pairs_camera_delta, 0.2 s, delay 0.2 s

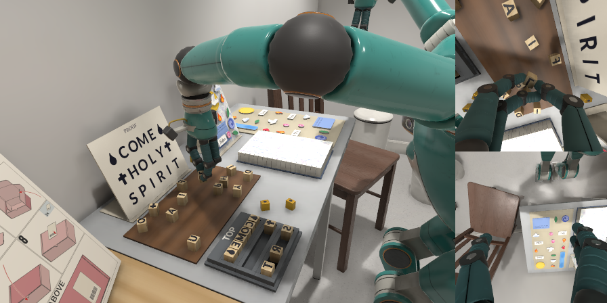R 391 -326 954, 4 88 47, -47 44 -77, 126, tips 0 -75 146, 12 74 147, -12 74 147. L -54 41 728, 5 88 48, -61 -35 71, 0, tips 0 13 146, 12 -16 147, -12 9 131. Base. Camera 1223, -4 -88 -47

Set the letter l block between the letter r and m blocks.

R: position x=+0 y=+0 z=+0 | L: position x=+27 y=+21 z=-50 rotation rx=-2.1 ry=-31.9 rz=-17.7 grip=+1 thumb thumb_x=+0 thumb_y=-8 thumb_z=-3 index index_x=+0 index_y=+5 index_z=-2 middle middle_x=+0 middle_y=+2 middle_z=-1 | base forward=+0 left=+0 turn_left=+0.0
